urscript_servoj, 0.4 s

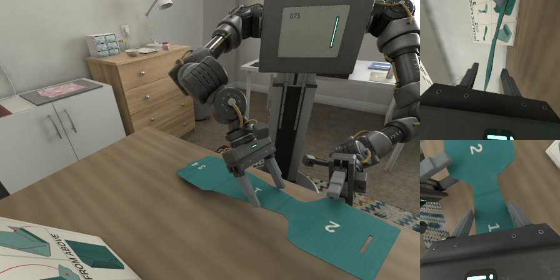R joints 67 23 -54 70 -66 -17 65, 704 -117 901, 39 50 -78, 79 -61 0, 75. L joints 46 14 -78 75 36 -19 120, 725 9 914, 92 -39 6, 15 21 -97, 50. Torso joints 705. Camera 1060 -144 1253, -82 -23 -53, -24 97 -4
servoj([1.1622, 0.4086, -0.9510, 1.2211, -1.1517, -0.3033, 1.1400]) # right
rq_move(81) # right
servoj([0.8072, 0.2378, -1.3623, 1.3128, 0.6311, -0.3323, 2.1019]) # left
rq_move(138) # left
set_torso([0.705])

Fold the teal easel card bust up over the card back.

rq_move(90) # right
servoj([0.7985, 0.2398, -1.3509, 1.3303, 0.6330, -0.3491, 2.1104]) # left
rq_move(233) # left
